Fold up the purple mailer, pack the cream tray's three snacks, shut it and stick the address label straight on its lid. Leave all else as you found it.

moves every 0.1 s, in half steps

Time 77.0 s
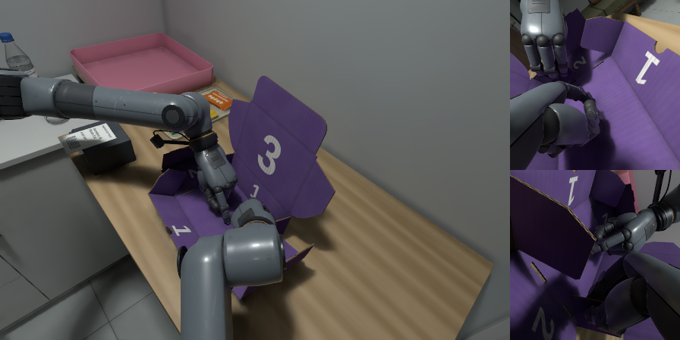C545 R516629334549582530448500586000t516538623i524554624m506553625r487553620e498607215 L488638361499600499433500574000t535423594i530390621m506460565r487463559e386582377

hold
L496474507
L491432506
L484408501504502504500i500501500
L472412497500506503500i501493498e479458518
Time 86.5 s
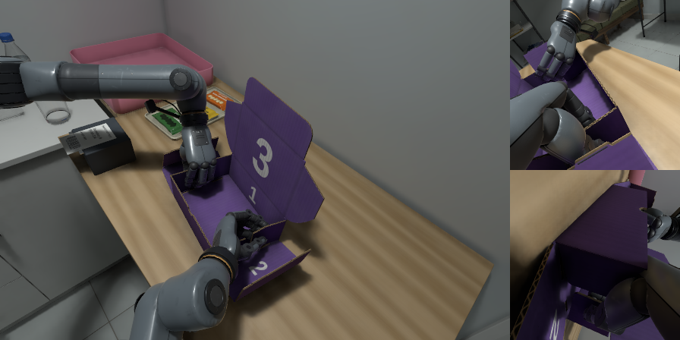C545 R512631333578548541454500589000t517539624i524553624m506553624r487553620e474616207 L472632371483598488449501586000t516467624i524451624m506450624r487450621e386578380

L499456504501496496500t500499499m500499500r500499500
L501420504501500493500i500498500e483466514
L500406508499502490500t500504500i501490501m500491501r499492500
R501508501500500500500t502516494i499493498m500492496r500501501 L499412516493500484500t500510499i502479500m500489500r499483501
L497428525485496479500t500516499i502476498m500486500r498481500
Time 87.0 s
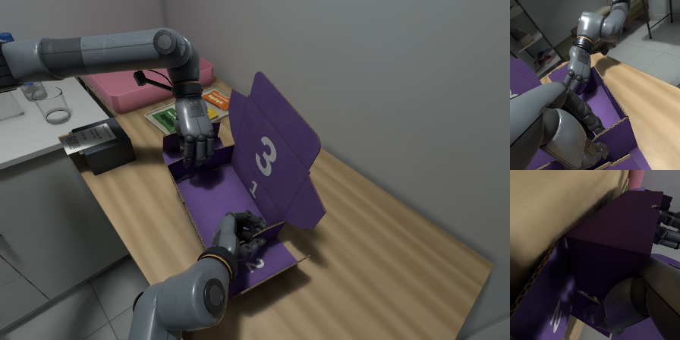C545 R512632333578549540454500589000t517539624i524554624m506552624r487552620e474616207 L472613373492599487448507585014t516472623i524442625m506442624r486442621e381571382

L496444535476496476500t500517500i502481499m500485500r498482500
L493452544472496472500t500517500i502483500m500483501r498483499
Rr500499500 L491462545469494469500t500500501i500500501m500494501r500498500
L490478547470494470500t500501500i500499500m500494500r500498500
L488496548472496474500t500505500i500495500m500491500r499494500
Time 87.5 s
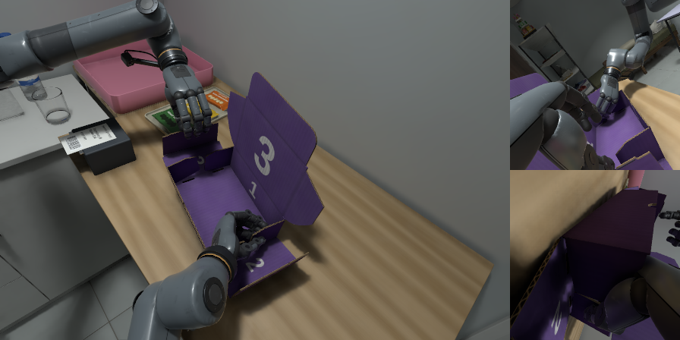C545 R512632333578549540454500589000t517539623i524554624m506553624r487552621e474616207 L471600383519591463451541577047t516487624i526423625m506425625r485424621e376573381

L486518551473496479500t500513500i501487500m500486500r499487500
L484538555476498482500t500517500i501484500m500484500r499484500
L481558558480500486500t501517499i501486500m500483500r499485499
Rr500498499 L480564554483500489500t501513498i501485499m500483500r499486500
L489542531i501489499m500488500r499487500
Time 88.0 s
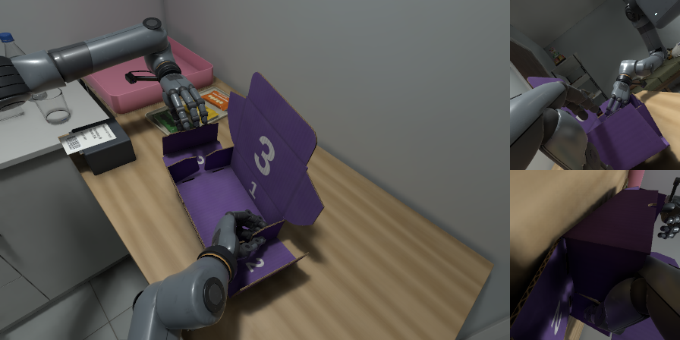C545 R512632333578549540454500589000t517539623i524554624m506553624r487552620e474616207 L467610398534576445459565564094t517510623i528400625m506399625r483401621e384579379

L497516508497500500500
L500502500
hold
hold
R500506503500502500500
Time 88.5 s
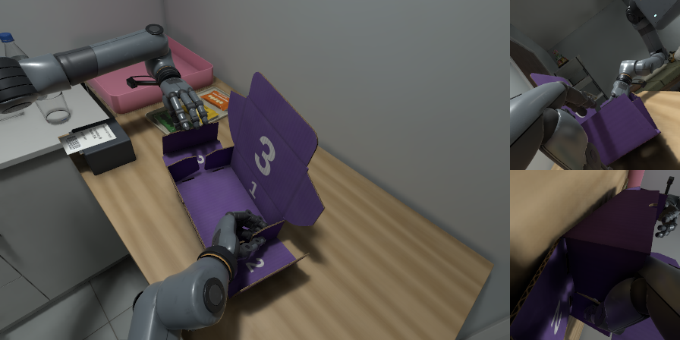C545 R512632333578549540454500589000t517539623i524554624m506553624r487552620e474616207 L466612399534576444459565563096t517513622i529394624m506393625r482393621e386579379

R499506504500504500500
R497506506499504499500
R496506507499504499500
R494506508500506500500
R494506508
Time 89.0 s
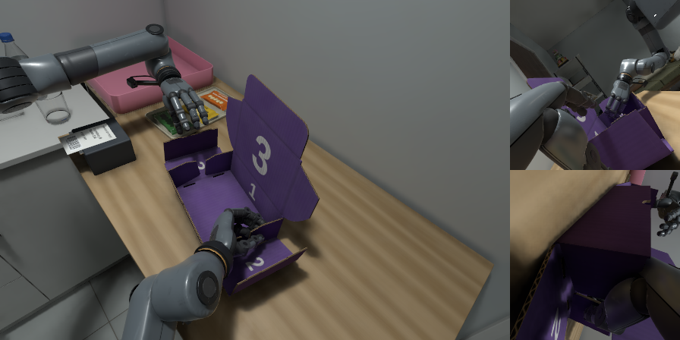C545 R511632335579549537458501591000t517539624i524553624m506553624r487553621e471618210 L466612399534576444459565563096t517513622i529394624m506393625r482393621e386579379

hold
R499504501500502500500
hold
hold
L516536496499502499500
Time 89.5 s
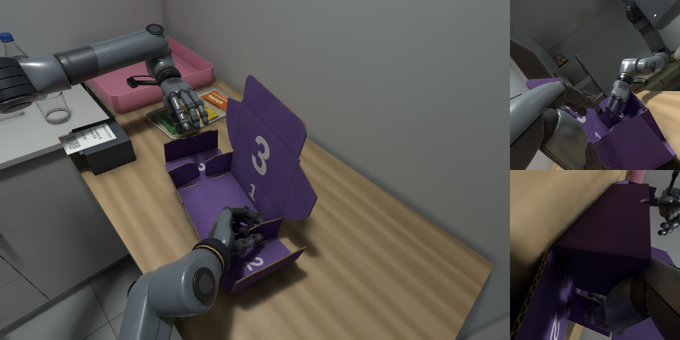C545 R511632335580549536459501591000t517539624i524553624m506553624r487553621e470619211 L466612399534576444459565563096t517513622i529394624m506393625r482393621e386579379

L531568489496506496500
L538568476493506496500
L537548469494504497500
L534524461494502494500e518510490
L531500455492500494500e493516493
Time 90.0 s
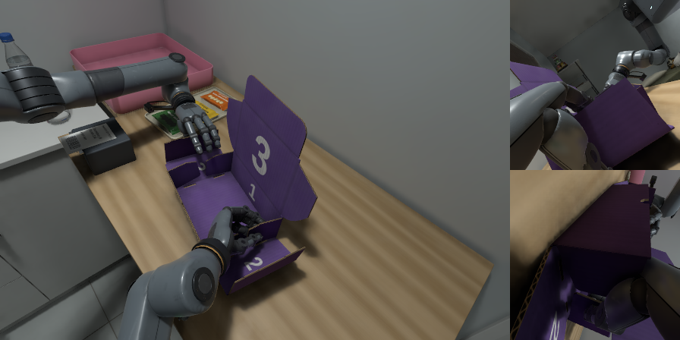C545 R510632335580549536459501591000t517539624i524553624m506553624r487553621e469619211 L476626392535571439464571561096t517513622i529394624m506393625r482393621e400582375

L524476465490500496500e482518496
L518458473489500494500e482512499
L516452476487500493500
L517456475489500491500
L521466468492500494500t499498501
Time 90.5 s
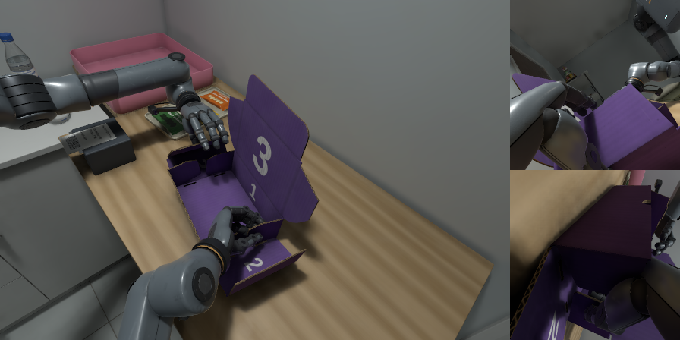C545 R510632335580549536459501591000t517539624i524554624m506553624r487552621e469618211 L481615383539562432469578554096t517514621i529394624m506393625r482393621e395585374

L523476460t499498501i500502501m500502500r500503500
Rt501517494m500493496r500497499 L519488468501498499500t500498501i499508501m500508500r501509500
L510498482504498499500i499511501m500511500r501511500
L506504492506496500500i499512500m500511500r501511500
L504506499507496501500i499511500m500511500r501511500
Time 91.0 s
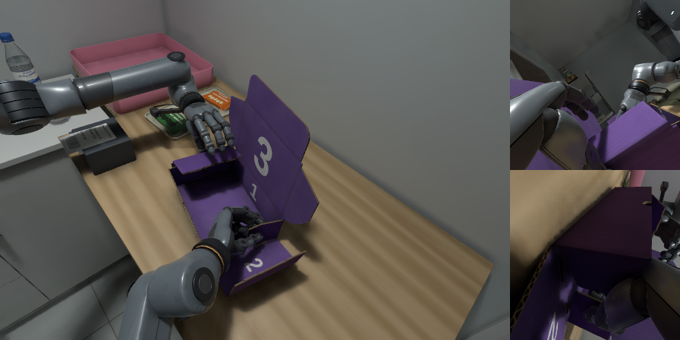C545 R510632335579549535459501591000t516539624i524554624m506552624r487552621e469618211 L485612377540563434468577555094t517516621i528407625m506404625r483405621e391588373

L503506500508496500500i499510500m500512500r501511500
L501506499508496500500t500493502i500499500m500498500r500503500
L501506499508496500500t500491503i500497500m500495500
L501506499508496500500t500488503i500501500m500498499r500499500
L501506499508496500500t500488503i500506500m500505500r501506500
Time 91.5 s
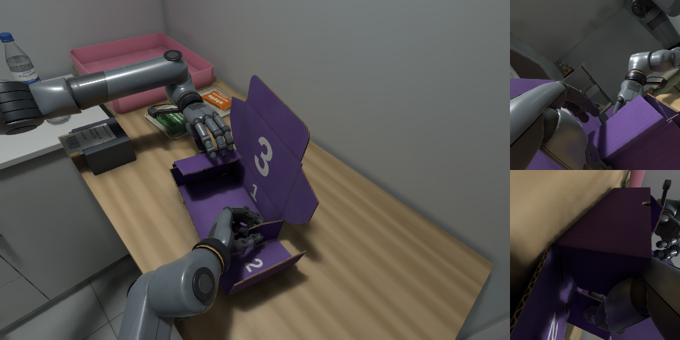C545 R510632335579549535459501591000t516539624i524554624m506552624r487552621e469618211 L485614377542569441465572560083t517509623i527412625m506408625r484412621e388588374

L501506499508496500500m500505500
L504506499508496500500
L503506497508496500500t500494501i500502500m500502500r500502500
L501506499507496501500r500502500e486494506
L501506499507496501500i500502500m500502500
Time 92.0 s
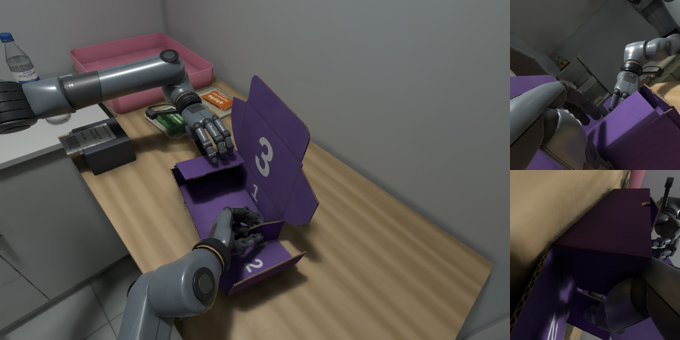C545 R511632335580549535459501591000t516539624i524554625m506552624r487552621e469619211 L486616377544574448462567564070t517502625i527418625m506414625r484419621e384588374

L503504500506498500500t500496500
Lt500496500r500501500
Lt500496500i500501500m500501500r500501500
Lt500496500i500502500m500502500r500502500
Lt500496500
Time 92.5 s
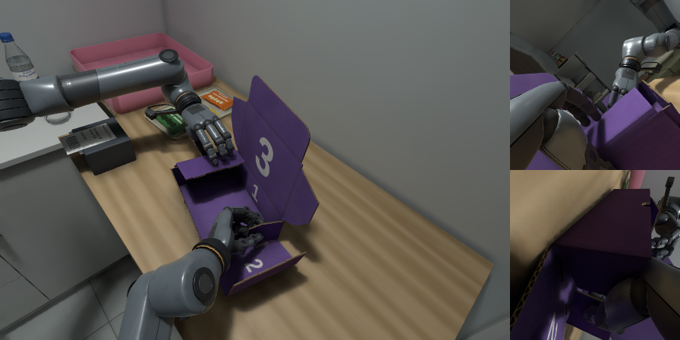C545 R511632335580549535459501591000t516539624i524554625m506552624r487552620e469619211 L486617377544575451462565565065t517499624i527420625m506416625r485421621e384587375

Lt500496500i500502500m500502500r500502500
Lt500495500i500502499m500502499r500502500
Lt500495500i500502499m500502499r500502500
Lt500495500i500502500m500502500r500503500
Lt500495500i500502500m500502500
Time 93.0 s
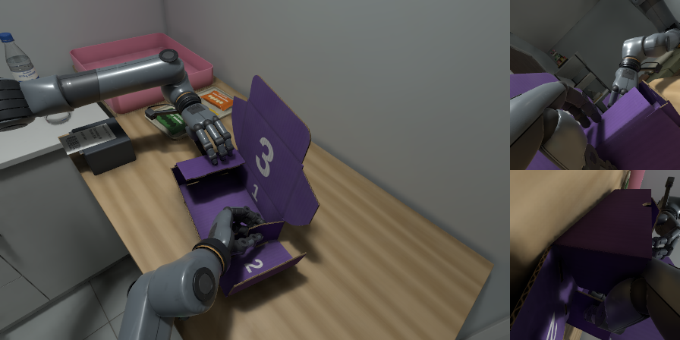C545 R511632335580549535459501591000t516539624i524554625m506552624r487551620e469619211 L486617377544575451462565565059t517496624i526423624m506419624r485424621e384587375

L501502499503500500500t500495500i500502500m500502500r500502500
L507508496517500506500t500494500i500502500m500503500r500502500
L514514494528502511500i500503500r500503500
L517516494532502513500t500494500m500503500
L517518494534500511500t500494500i500503500m500503500r500503500
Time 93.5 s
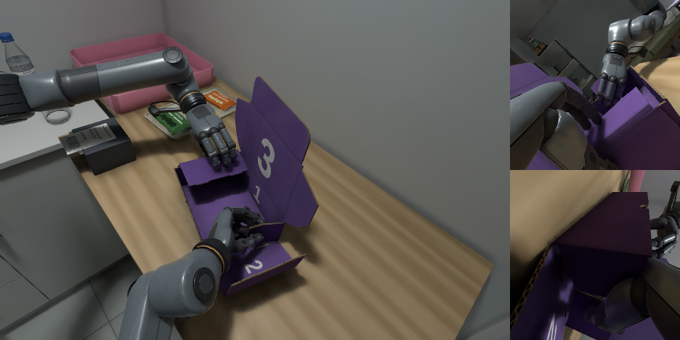C545 R511632335580549535459501591000t516539624i524555625m506552624r487551620e469619211 L488620377537587467458547577052t517493624i526427624m506423624r485428621e384585376

Rt502516494i499492497m500494497r500497498 L516518496534500511500t500494500i500503500
L511516497531500511500t500493500i500503500m500503500r500503500
R499504501 L508514500523500509500t499493500i500503500m500503500r500503500
L506516503518500507500t500493500i500503500m500503500r500504500
L504516504516500507500t500493500i500504500m500503500r500504500
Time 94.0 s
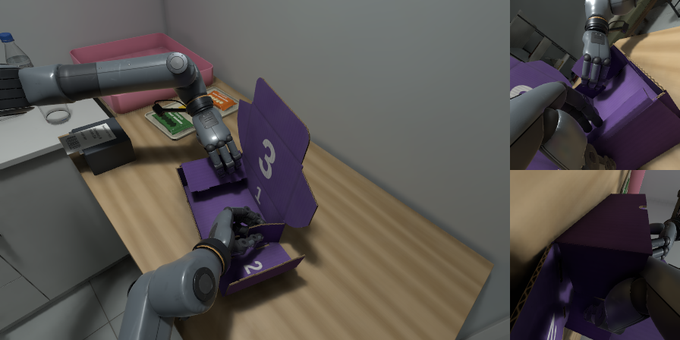C545 R511632335580549535459501591000t517539624i524555625m506553624r487551620e469619211 L490625377529595489455524586043t517488624i526431624m506428624r486433621e385581378

L501514504514500509500t500492499i500505499m500504500r500504500
L503514503514500509500t500491499i499506499m500504500r500503500
L503514503514500506500t501490499i499507499m500505500r500504500
L501508501508500503500t501490499i499507499m500505499
Lt501489499i499507499m500505499r500504500
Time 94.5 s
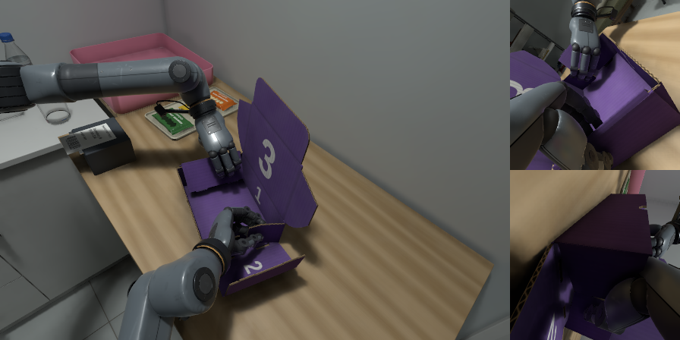C545 R511632335580550535459501591000t517539624i524555625m506553624r487551620e469619211 L490627379524597499454512588030t517482623i525437624m506435624r486438621e386580379

Lt501488498i499508498m500504499
Lt501487498i499509498m500504500r500503500
Lt501490499i499507499r500503499
Lt501493499i500505499m500501500
Lt501495499i500503499m500499500
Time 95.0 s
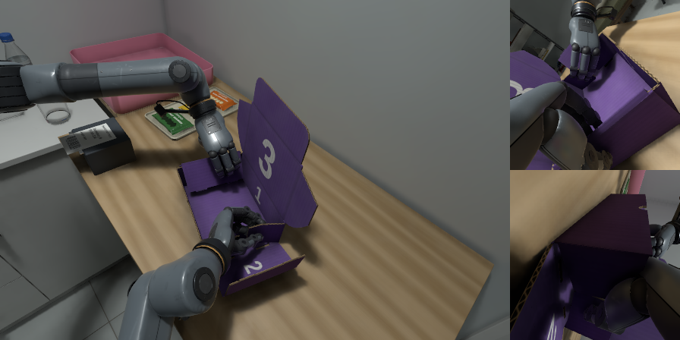C545 R511632335580549535459501591000t517539624i524555625m506553624r487551620e469619211 L490627379524597499454512588027t517481623i525438625m506438624r486441621e386580379

L504506501501502501500t500496499i500502499r500501500
L508516506506504506500t500499500i500501500m500501500r500500501
L513526510510506510500t500500501i500499500m500500501r500499500
L513532513511508511500t500501500m500499500r500498500
L510532516510506510500t500489499i500504499m500501500r500502499
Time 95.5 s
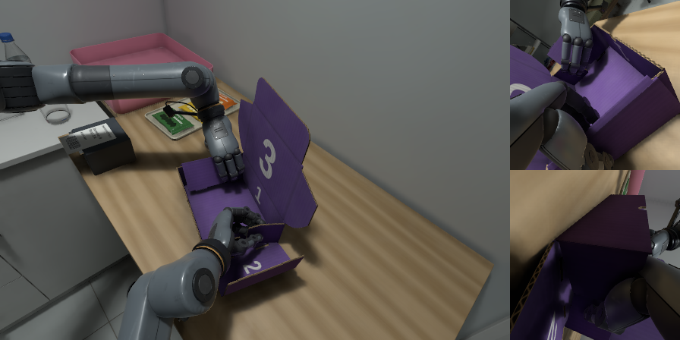C545 R511632335580549535459500591000t517539623i524555625m506553624r487552620e469619211 L493631380518598505458503591031t517483624i525435625m506436624r486439621e392579378

L503522517503504506500t501477495i499512496m500505498
L497514514496500501500t503467491i498519494m500509497r500505498
L496512516492498497500t503468490i498520493m500510496r500506498e499500501
L496512513492498497500t503470491m500511496
L496510513492500497500
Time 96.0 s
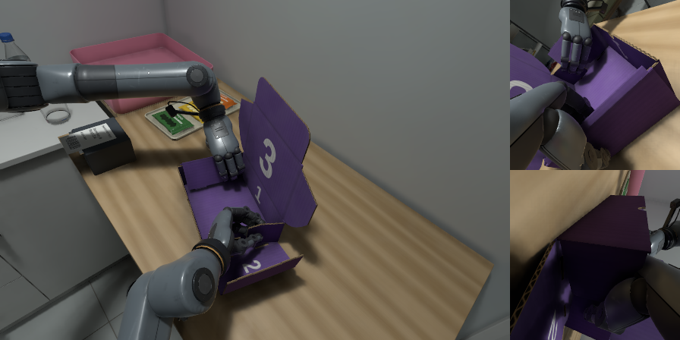C545 R510632335580549535459501591000t517539623i524555625m506553624r487552620e469619212 L493632381519598501459507591024t516477623i525436625m506436624r486439622e394578378

L497510511492500497500i498520493
Rt502515494i499491496r500498499 L497510514492498497500i498521492m500511495r501508497
L497510514492498497500
hold
L497510508
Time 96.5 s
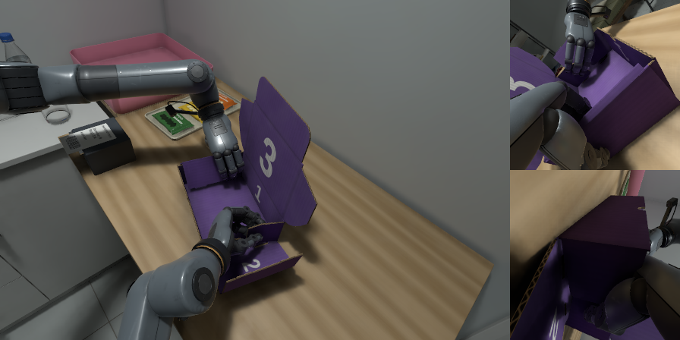C545 R510632335580549535459500591000t517539623i524554624m506553624r487552620e469619212 L492632382521598496460513591023t516476622i525436625m506436625r486438622e394579378

hold
hold
L496512507507498487500t505475493i498520492
L493512504516496476500t505478495i498518494m500510496r501508497
L492512503518496470500t504481496i499515495
L493514504518496470500t504482496m500509496r500506498
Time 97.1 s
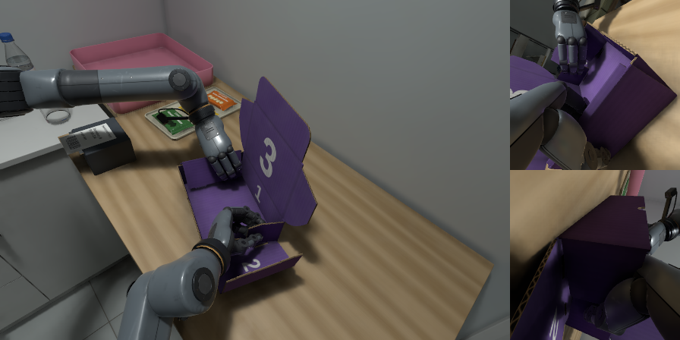C545 R510632335580549535459500591000t517539623i524554624m506553624r487552620e469619212 L492632382538592507460509591023t516476623i525436625m506437624r486441621e385582378

L493514504520496469500t504482496m500508497r500504499
L493514504520496469500t504483496i499513496m500507497
L491516506520496469500t503483496
L493516507520496472500m500505498
L496516507516498479500
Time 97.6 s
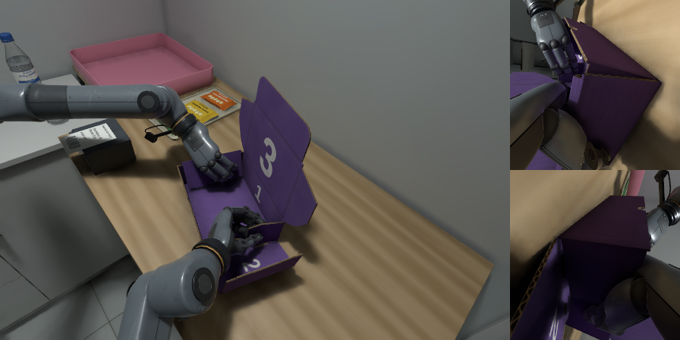C545 R510632335580549535459500591000t517539623i524554624m506553624r487552620e469619212 L492632382561576524460504591023t517477623i525436625m506439624r487444620e371587374

L499518510510498484500i499512496e480508491
L500520511507498487500t503484496m500504498r500501500
L501522510506498489500
L503524511506498489500
L503526511507498490500
